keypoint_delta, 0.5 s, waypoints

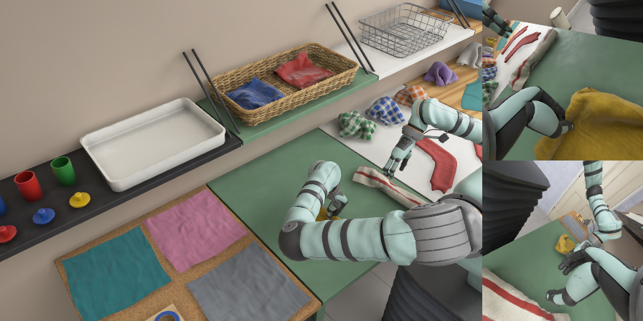R 449 895 983, 0 100 0, -82 0 -58, 40, tips 12 13 104, 18 66 105, 3 66 105. L 246 1005 897, -24 96 -15, -81 -28 -52, 0, tips 12 -29 104, 14 -41 105, 4 -41 105. Base. Camera 1028, -3 65 76, 100 4 0

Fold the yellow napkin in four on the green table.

R500500500503500502496500497t500500500i500500500m500500500 L526503516495498496495499496t502485495i502510495m500505498 B500500500
